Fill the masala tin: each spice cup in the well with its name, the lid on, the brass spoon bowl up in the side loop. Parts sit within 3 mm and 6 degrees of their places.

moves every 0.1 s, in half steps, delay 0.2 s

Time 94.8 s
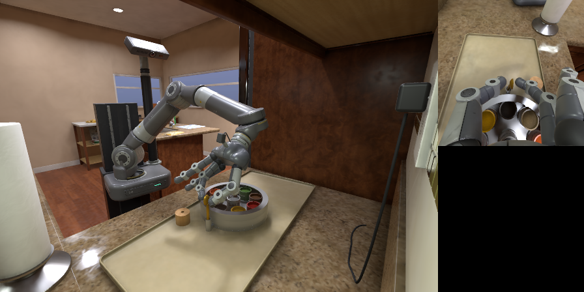C514 R493565374449568447425494565018t500478676i530608671m500520678r470613667e458497475

R487414517504474498500t500488500i500506495m500512500r500507495
R481418534504468498500t500480500m500520500
R470442551502468498500i500512490
R461468565504470498500
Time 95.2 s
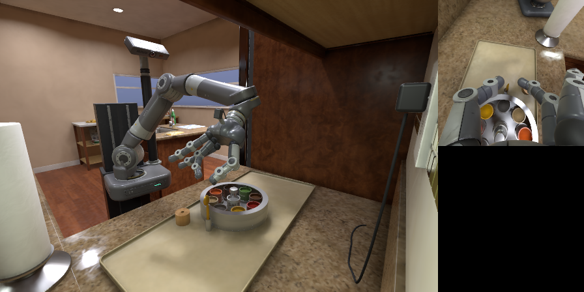C514 R492548376459570442415494552032t500471676i530614666m500527678r470624658e448488478

R462490571504474500500r500501499
R462502569504476500500i500504497
R470510555502484500500r500502498
R479514536502492500500
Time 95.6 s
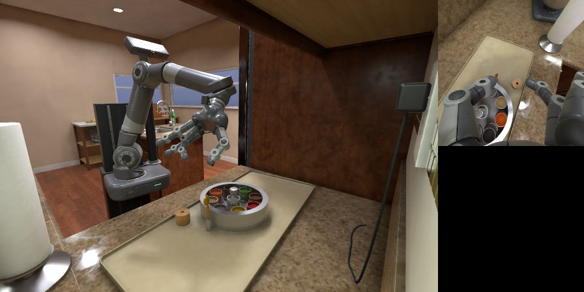C514 R485542390474572435405494531061t500457676i530625657m500541678r470623659e422474483

R492514519
R497512506
R500508500
hold
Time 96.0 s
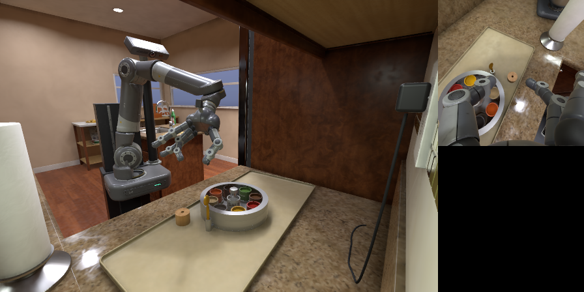C514 R481545397479573434403495525061t500457676i530624657m500541678r470623659e408471480

R500500500
hold
R500500500500498500500
R500500500
hold
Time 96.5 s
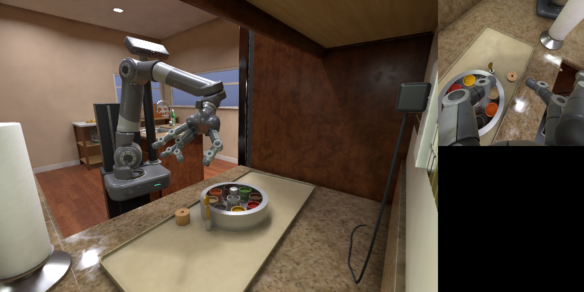C514 R481545397478573435404494526061t500457676i530625657m500541678r470623659e408471481

hold
hold
hold
hold
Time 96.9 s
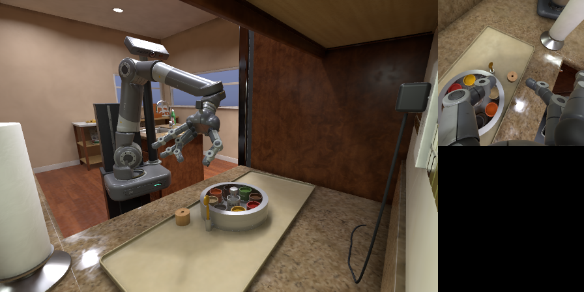C514 R481545397479573435403494525061t500457676i530625657m500541678r470623659e408471481

hold
hold
hold
hold
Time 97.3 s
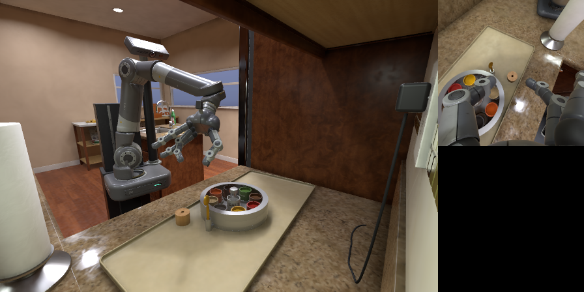C514 R481545397479573435403494525061t500457676i530625657m500541678r470623659e408471481

hold
hold
hold
hold
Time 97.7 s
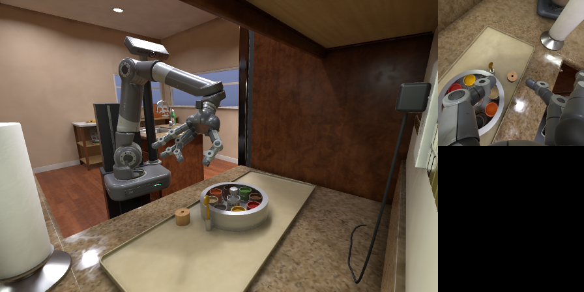C514 R481545397479573435403494525061t500457676i530625657m500541678r470623659e408471481

done
